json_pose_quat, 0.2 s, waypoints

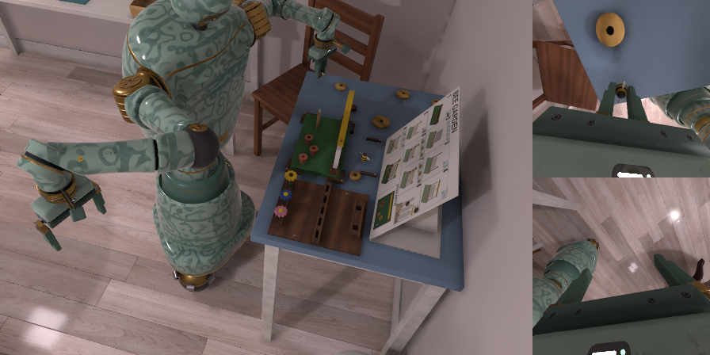R 241 -565 228, 0 0 -100, 0 -100 0, 110. L 244 466 40, 0 1 -100, -11 -99 -1, 20. Base. Camera 877 -776 1038, -37 54 -76, 81 59 3
{"right": {"position": [0.241, -0.565, 0.228], "rotation": [0.000, -1.000, 0.000, 0.000], "gripper": 0.110}, "left": {"position": [0.244, 0.466, 0.040], "rotation": [0.004, -0.998, 0.055, -0.002], "gripper": 0.020}, "base": [0.000, 0.000, 0.000]}

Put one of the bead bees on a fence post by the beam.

{"right": {"position": [0.242, -0.565, 0.227]}, "left": {"position": [0.268, 0.447, 0.076], "rotation": [0.000, -0.993, 0.120, 0.000], "gripper": 0.000}}
